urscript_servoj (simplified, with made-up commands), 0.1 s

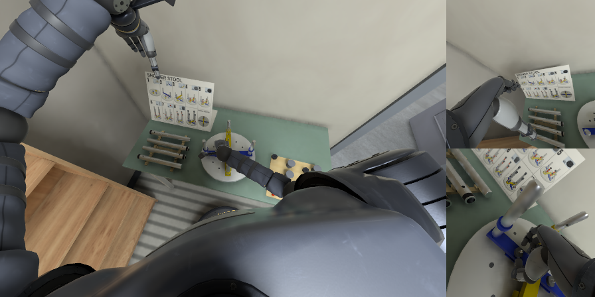R joints 5 13 -36 86 -16 -58 56, 477 -130 50, 0 0 -100, 98 -20 0, 18, tips 17 23 107, 17 70 108, 6 43 70, -10 40 60, -21 39 55. L joints 87 17 -67 91 52 -97 63, 603 25 539, 0 0 -100, -100 0 0, 96, tips 15 12 123, 21 -106 124, 4 -106 125, -13 -107 122, -28 -104 102. Torso joints 845. Base. Head -20 62. Camera 111 -22 819, 44 -16 -88, -34 -94 0
right: servoj([0.0916, 0.2314, -0.6269, 1.4924, -0.2831, -1.0145, 0.9743])
right: rq_move(207)
right: set_thumb([0.017, 0.023, 0.107])
right: set_index([0.017, 0.070, 0.108])
right: set_middle([0.006, 0.043, 0.070])
right: set_ring([-0.010, 0.040, 0.060])
right: set_little([-0.021, 0.039, 0.055])
left: servoj([1.5173, 0.3044, -1.1670, 1.5805, 0.9046, -1.7013, 1.0924])
left: rq_move(0)
left: set_thumb([0.015, 0.012, 0.123])
left: set_index([0.021, -0.106, 0.124])
left: set_middle([0.004, -0.106, 0.125])
left: set_ring([-0.013, -0.107, 0.122])
left: set_little([-0.028, -0.104, 0.102])
set_torso([0.845])
set_base([0.000, 0.000, 0.0000])
set_head([-0.3475, 1.0820])

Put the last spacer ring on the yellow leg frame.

right: servoj([0.0608, 0.2600, -0.5969, 1.6437, -0.2628, -1.1304, 0.9505])
right: set_middle([0.006, 0.043, 0.073])
right: set_ring([-0.010, 0.041, 0.064])
right: set_little([-0.021, 0.039, 0.057])
left: servoj([1.5176, 0.3043, -1.1669, 1.5820, 0.9046, -1.7023, 1.0936])
set_base([0.000, 0.000, 0.0002])
set_head([-0.3451, 1.0812])
